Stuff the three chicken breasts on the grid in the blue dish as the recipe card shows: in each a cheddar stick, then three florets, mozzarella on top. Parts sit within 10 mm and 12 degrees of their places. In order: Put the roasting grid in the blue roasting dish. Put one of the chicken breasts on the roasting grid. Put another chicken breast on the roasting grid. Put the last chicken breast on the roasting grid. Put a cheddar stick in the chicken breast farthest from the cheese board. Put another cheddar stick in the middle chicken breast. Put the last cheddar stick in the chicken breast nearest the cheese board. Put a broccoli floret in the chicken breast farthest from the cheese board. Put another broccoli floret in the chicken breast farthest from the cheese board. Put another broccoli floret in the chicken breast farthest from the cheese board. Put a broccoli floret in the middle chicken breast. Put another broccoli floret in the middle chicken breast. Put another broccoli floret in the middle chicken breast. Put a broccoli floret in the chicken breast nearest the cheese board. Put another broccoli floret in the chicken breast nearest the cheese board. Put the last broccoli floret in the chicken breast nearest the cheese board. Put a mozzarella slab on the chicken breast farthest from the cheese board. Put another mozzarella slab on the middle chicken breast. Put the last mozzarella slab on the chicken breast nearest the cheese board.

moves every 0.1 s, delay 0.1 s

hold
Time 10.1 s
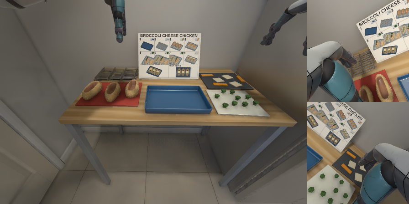C539 R618522357500600500486500599119t521486652i530630654m506630655e672505236 L473515378501600500514500401119t522514652i530370654m506370654e387506293

R500501500 L500501500
Re501499500 Le499499499
hold
Re501495499 L500500500e498495498
R500502500e502494499 Le498494498
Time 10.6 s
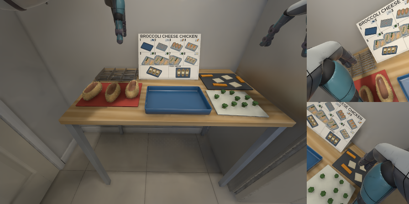C539 R618523357500600500486500599119t521486652i530630654m506630655e672506236 L473517378501600500514500401119t522514652i530370654m506370654e387506293

Re502492498 Le497491497
Re502493498 L500502500e497492497
Re502494499 Le497492497
Re503493499 Le497492497
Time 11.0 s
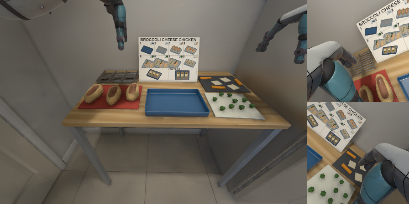C539 R617530359500600500486500599119t521486652i530630654m506630655e673509237 L472523380501600500514500401119t522514652i530370654m506370654e385509294

Re503491499 Le497490497
Re503490498 Le497489497
Re503491498 Le497488496
Re502491498 Le496487497
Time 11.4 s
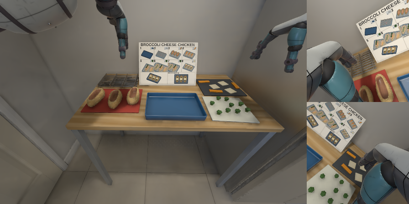C539 R617539361500600500486500599119t521486652i530630654m506630655e674514238 L472532382501600500514500401119t522514652i530370654m506370654e384514294

Re502491499 Le497488496
R500500500e502492499 L500500500e498490497
Re501492499 L500499500e498491497
Re501493499 Le499492498
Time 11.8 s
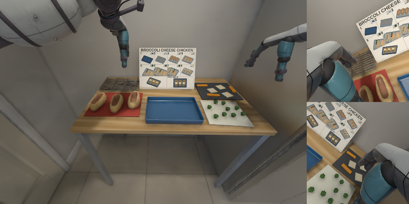C539 R617548363500600500486500599119t521486652i530630654m506630655e674520239 L472541384501600500514500401119t522514652i530370654m506370654e383518295

R501499500
Re500495500 L500498500e499494499
R500500500 L500500499e499498499
Le501496500
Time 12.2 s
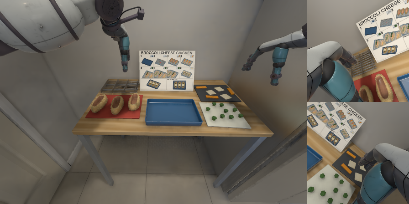C539 R617553364500600500486500599119t521486652i530630654m506630655e674522240 L471546385501600500514500401119t522514652i530370654m506370654e382520296

hold
R500500500
hold
hold
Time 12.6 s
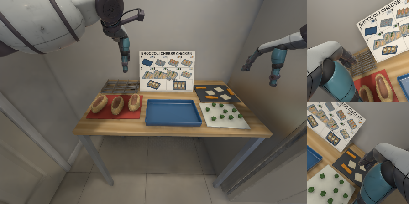C539 R617553365500600500486500599119t521486652i530630654m506630655e674522240 L471546386501600500514500401119t522514652i530370654m506370654e382521296

B501501500
B504504498
B509510494
B514516491
